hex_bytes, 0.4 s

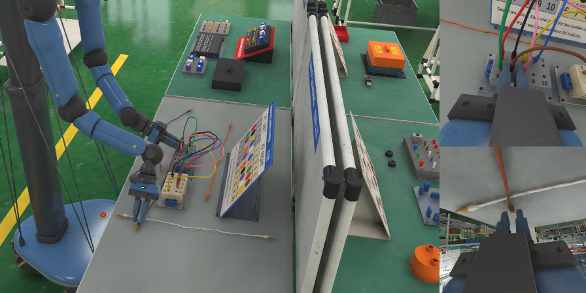R -209 1158 1245, -15 77 -62, 97 0 -24, 16. L -102 1120 1647, 88 47 -10, -11 0 -99, 13. Base. Camera 1189, 3 56 83, 100 -6 0

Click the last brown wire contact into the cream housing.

8627FD88D80A7FD7FDFFF89871D57A7B87C1805DDE800800800
